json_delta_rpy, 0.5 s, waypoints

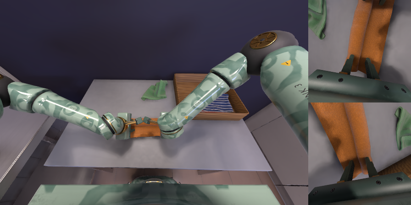R 392 -48 834, 42 3 -91, 91 0 42, 34. L 390 114 834, 42 -20 -89, -90 0 -43, 34. Base. Head 0 52. Camera 152 0 1339, 62 0 -79, 0 -100 0

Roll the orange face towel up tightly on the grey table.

{"right": {"position": {"x": -4.7, "y": -0.5, "z": 27.3}, "rotation": {"roll": -0.2, "pitch": 13.4, "yaw": -0.5}, "grip": 0.43}, "left": {"position": {"x": -4.7, "y": 0.7, "z": 27.9}, "rotation": {"roll": -0.1, "pitch": 13.4, "yaw": 0.0}, "grip": 0.42}, "base": {"forward": 0.0, "left": -0.1, "turn_left": 0.0}, "head": {"pan": 0.1, "tilt": 0.0}}
